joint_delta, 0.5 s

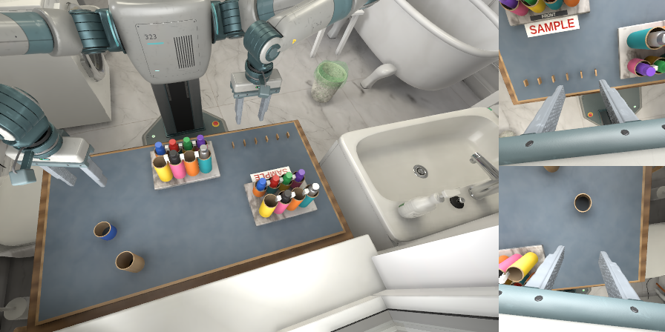R joints 128 49 -115 108 -66 88 -109, 546 -295 185, 0 0 -100, -31 -95 0, 64. L joints 133 40 -113 124 121 -78 71, 453 177 185, 0 -1 -100, -5 -100 1, 64. Torso joints 532. Base. Camera 901 -46 778, -42 24 -88, 32 94 11

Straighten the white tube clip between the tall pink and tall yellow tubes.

L501513497500497489490500 B500500500
